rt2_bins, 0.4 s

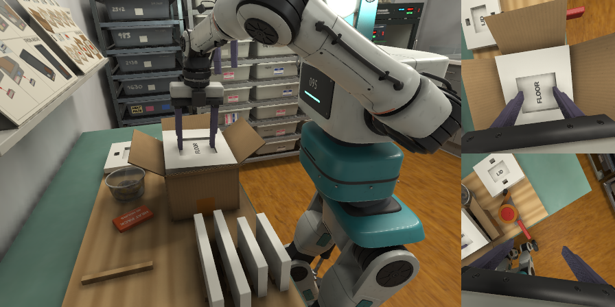R 329 -390 328, 0 0 -100, -50 -87 0, 128. L 445 -48 183, 10 -5 -99, -98 -16 -9, 77. Base. Camera 401 632 488, -7 -89 -45, -100 9 -3

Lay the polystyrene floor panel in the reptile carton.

0 128 128 128 128 128 128 0 129 127 104 137 145 128 96 128 128 128
